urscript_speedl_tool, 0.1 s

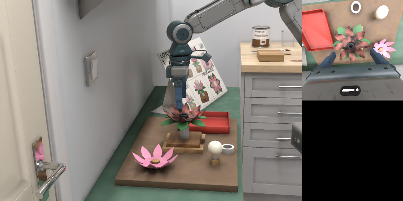R 83 444 1361, 1 100 -1, -18 0 -98, 110. Camera 634, -1 31 95, 100 4 0

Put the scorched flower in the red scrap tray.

speedl(in_tool([-0.096, -0.019, -0.001, 0.00, 0.00, 0.00]), a=5)
rq_move(0)
